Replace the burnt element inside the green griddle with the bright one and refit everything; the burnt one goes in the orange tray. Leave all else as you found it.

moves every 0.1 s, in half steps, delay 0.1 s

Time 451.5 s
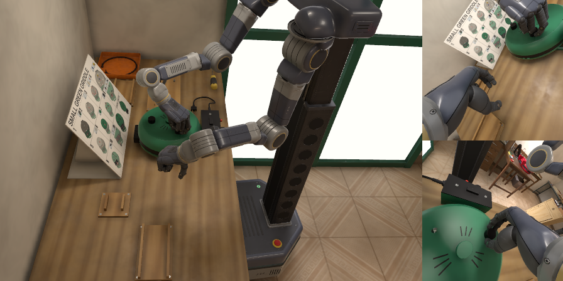C544 R488740518500600500594500466023t515526624i524562626m506564626r490540566l479539560e521691570 L489730455500600500583500444041t515481625i524426625m506425625r490460566l479461559e566704482

R500498502500510500500m500496499r500500497l501500497
R502498502500522502500i499496499m500495498r500500497
R504498500500538502500r500500497l501501497
R504498500498558500500r500500497
R502498500498576500500i499495499r500500497l500500498
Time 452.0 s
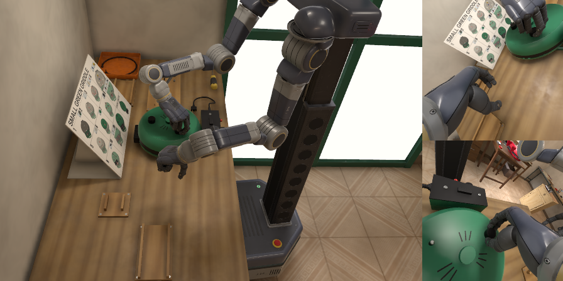C544 R488740518499600500583501445021t515528625i524563626m506564626r490540562l479540556e524694572 L489730455500600500583500444041t515481625i524426625m506425625r490460566l479461559e566704482

R502500500500590500500t501511497i499495498r500500497l500500498
R502500500500600500500t501512497m500494498l500500498
R502500500500604500500i499494498r500501497l500501498
R502500502500604500500t502513497l500501498
R502498502500600500500
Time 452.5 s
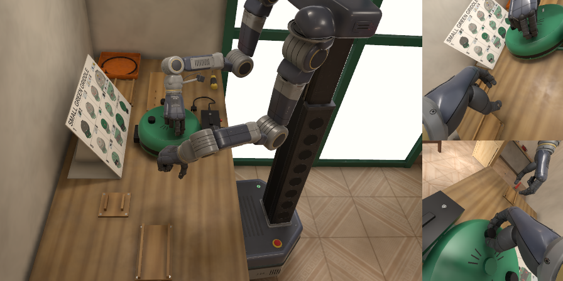C544 R488740518500600501507501400021t514528625i524563625m507564626r491540558l479540552e544703582 L489730456500600500583500444041t515481625i524426625m506425625r490460566l479461559e566704482

R502500502500596500500r499501499l500501499
R502500500500592500500m499493497
R502500500500590500500
R502500500500588500500r500502499
R502500502500588500500
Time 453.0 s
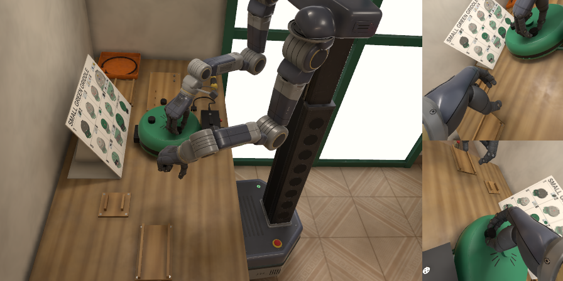C544 R488740518501600500421501439020t515529625i524564625m506564626r490542556l478541551e558706592 L489730456500600500583500444041t515481625i524426625m506425625r490460566l479461559e565704481

R502500502500590500500
R502500502502596500500
R502500502502602500500
R500500502500606500500e467486420
R500500502500606500500
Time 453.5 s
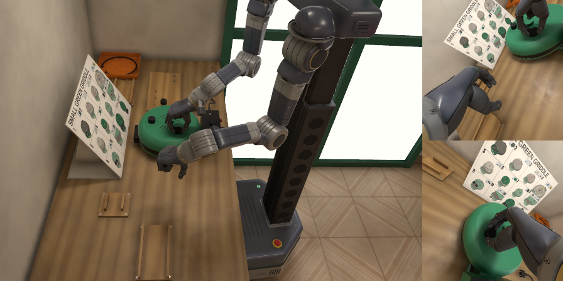C544 R488741518501600500404501527020t515528625i524563625m506564625r490543556l478541551e551704579 L489730455500600500583500444041t515481625i524426625m506425625r490460566l479461559e565704482

R502498502500606500500
R502498504500602500500
R502498504500582500500
R502498502500558500500
R504498502500532500500
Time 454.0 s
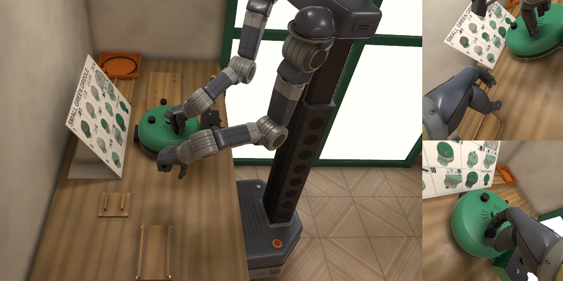C544 R488741518500600500451500587020t515528625i524564625m506564625r490543556l478541551e545697561 L489730455500600500583500444041t515481625i524426625m506425625r490460566l479461559e565704482

hold
hold
hold
R502498502500498500500t501509498i499495499m500495499
R502498502500494500500t500503499i500498499m500498499
R502498502500484500500t500499500i500501500m500501500
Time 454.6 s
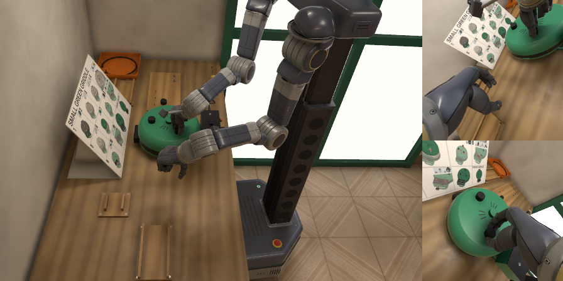C544 R488740518500600500459500591021t515528625i524564626m506564626r490543556l478541551e544695557 L489730455500600500583500444041t515481625i524426625m506425625r490460566l479461559e566704482

R502498502500472500500t500498500i500502500m500502500
R502498502500450500500t499497500i500503500m500503500
R502500502498426500500t499496500i500504500m500504500
R502500502498406500500m500505500r500498503l500500503
R502500502500396500500m500503500r500498506l500499503
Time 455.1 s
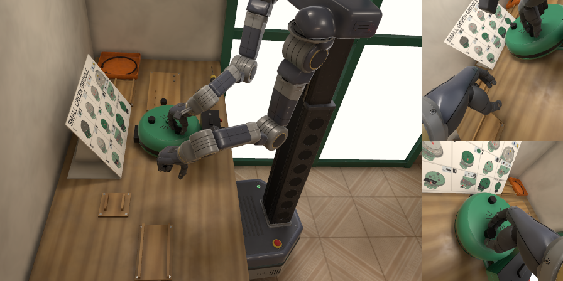C544 R488740518501600500415501553031t515524625i524569626m506569626r490542557l478541552e548702572 L489730455500600500583500444041t515481625i524426625m506425625r490460566l479461559e566704482

R502500502500394500500r500499504l501497504
R504500502500394500500r500500502l501498505
R504498502500398502500t500501500r500500502l500500503
R502498502498404502500l500500503
R500500502498410500500r500500502
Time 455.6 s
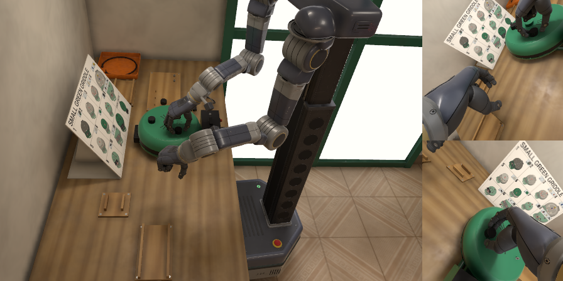C544 R489740518500600501409501459032t515524625i524570626m506571626r490541562l478539558e557706591 L489730456500600500583500444041t515481625i524426625m506425625r490460566l479461559e565704482

R500500502500412500500r500500502
R502500502500412500500r500500502l500500501
R500498502498412500500r500500502
R500498502498410500500
R502498502500404500500r500499501
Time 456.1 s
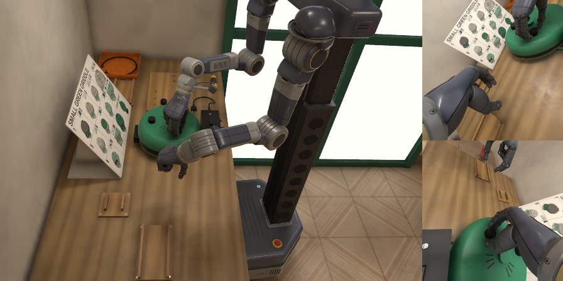C544 R488741518500600501471501404031t515524625i524570626m506571626r490541565l478539559e554705588 L489730456500600500583500444041t515481625i524426625m506425625r490460566l479461559e565704481

R502500500500396500500e431486450
R502500500498392500500
R502498500498392500500
R502498502500392502500
R502498502500394500500
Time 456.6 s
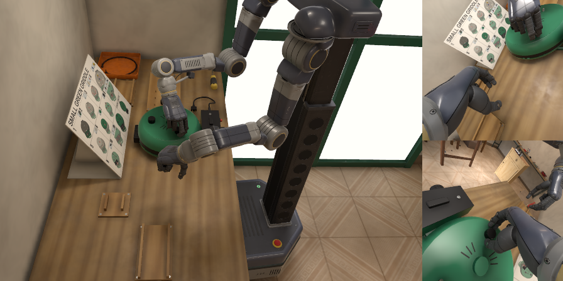C544 R488741518500600500558500418031t515524625i524570626m506571626r490540566l478539559e536701577 L489730455500600500583500444041t515481625i524426625m506425625r490460566l479461559e565704482

R502498502500412500500
R502498502500434500500
R502498502500462500500
R502498502500486500500
hold
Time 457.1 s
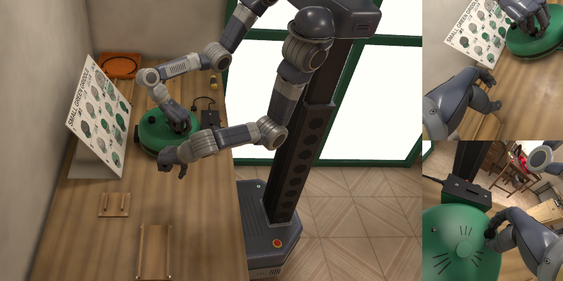C544 R488740518500600500595500468031t515524625i524570626m506571626r490540566l478539559e521691569 L489730455500600500583500444041t515481625i524426625m506425625r490460566l479461559e566704482

hold
R502500502500502502500t500504500i500496500m500496500
Rt500506500i500493500m500494500
R502498502500502500500t500506500m500494500
Rt500500499i500493499m500494499
R502500500500504500500i499498499m500494499
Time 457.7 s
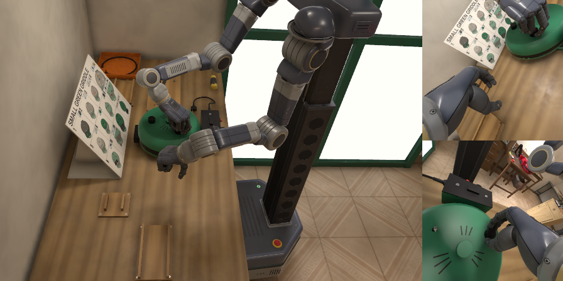C544 R488740518500600500595500468023t515527625i524564626m506565626r490540566l478539559e521691569 L489730455500600500583500444041t515481625i524426625m506425625r490460566l479461559e566704482

Rt500506499i499497499m500498499
R502498502500506500500t501512498i499496499m500498499r500500498l501500499
R500498502500510500500t501516497i499494499m500496498r500500497l501500497
R502498502498522500500r500500497
R504498502498538500500i499493498m500494498r500500497l501500497
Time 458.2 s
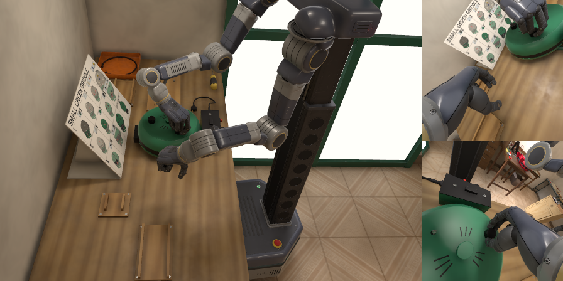C544 R488741518500600500593500463021t515528625i524563626m506564626r490540564l479539558e521692570 L489730456500600500583500444041t515481625i524426625m506425625r490460566l479461559e566704482

R504498500500558500500r500500497
R504498500500576500500r500500497l501501498
R502500500500590502500t503513496r500500497l500500498
R502500500500600502500
R502498502500604500500r500501497l500500498
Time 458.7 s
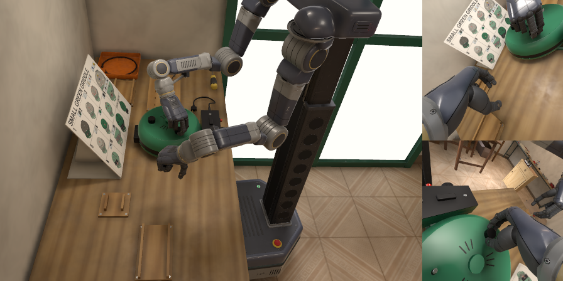C544 R488741518500600500554500416020t514528625i524563626m506563626r490540560l479540554e535700577 L489730456500600500583500444041t515481625i524426625m506425625r490460566l479461559e566704482

R502500502500604500500
R502500502500600500500
R502498502500596500500t503513497r499501499l500501499
R502500502500592500500
R504500500500586500500
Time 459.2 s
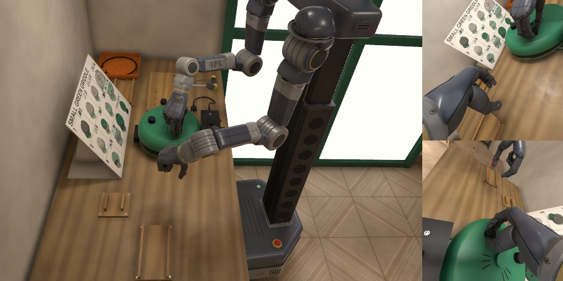C544 R488741518500600500461500408020t515529624i524563626m507564626r490541557l479540552e555706589 L489730455500600500583500444041t515481625i524426625m506425625r490460566l479461559e565704482

R504500500502584500500m499494497r500502499l500501499
R502500500502586500500
R502500500502588500500
R502500502502594500500
R502500502502602500500
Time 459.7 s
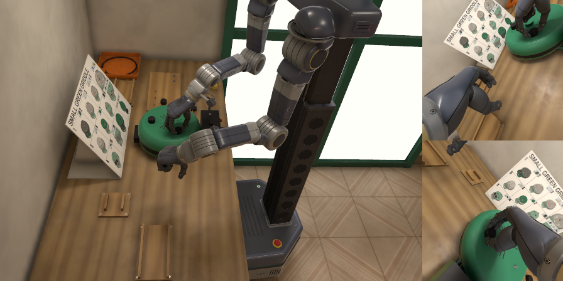C544 R488741518501600500403501475020t515529624i524564626m506564625r490543556l478541551e555706588 L489730456500600500583500444041t515481625i524426625m506425625r490460566l479461559e565704482

R502500502502606500500e467486420
R502500502500606500500
R502498502500606500500
R502498502500602500500
R502498502500584500500
